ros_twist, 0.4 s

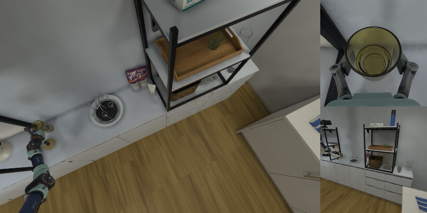R 657 154 107, 86 1 -50, 2 -100 0, 80. Base. Camera 27 -597 1224, 30 -12 -95, -45 -89 -3

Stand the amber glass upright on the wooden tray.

twist: {linear: {x: 0.000, y: 0.000, z: 0.028}, angular: {x: 0.00, y: 0.00, z: 0.00}}
gripper: {position: 0.070}
cmd_vel: {linear: {x: 0.000, y: 0.000}, angular: {z: 0.000}}
